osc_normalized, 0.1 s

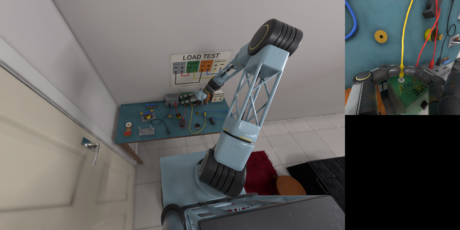R 647 -73 836, -1 55 -84, 1 84 55, 4, tips 0 -16 158, 30 126 156, 0 11 160, -30 126 156. Camera 12 195 1666, 55 -8 -83, -15 -99 0

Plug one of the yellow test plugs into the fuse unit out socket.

[0.006, 0.000, 0.000, 0.000, 0.000, 0.000, 1.00, 0.000, 0.000, 0.000, 0.000, 0.000, 0.000, 0.000, 0.000, 0.000, 0.000, 0.000, 0.000]
